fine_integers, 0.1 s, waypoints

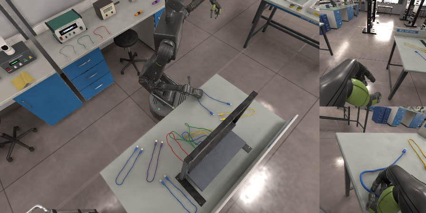R 321 -248 0, -7 33 -94, 98 18 -1, 0, tips 18 35 106, 19 51 108, 6 44 67, -10 41 59, -22 41 54. L 332 419 286, -11 -63 -77, -99 17 0, 14, tips 15 -26 124, 15 -67 125, 6 -44 74, -10 -40 66, -21 -39 60. Base. Camera 304 -1152 1322, -18 47 -87, 96 26 -6
32098,-24790,44,-18337,-21849,-3045,0,1826,3472,10641,1935,5082,10795,642,4433,6657,-994,4148,5900,-2160,4067,5353,33152,41946,28613,16391,-19460,5883,1393,1478,-2624,12427,1524,-6671,12511,614,-4363,7447,-967,-4022,6626,-2145,-3898,5972,0,0,0

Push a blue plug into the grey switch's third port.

32032,-24709,48,-18283,-21886,-3102,24,1726,3272,10641,1835,5682,10795,642,4233,7057,-994,3948,6200,-2060,3967,5753,33161,41970,28590,16428,-19412,5903,1429,1458,-2550,12390,1453,-6660,12512,591,-4349,7396,-971,-4039,6563,-2086,-3980,5826,24,-16,-3
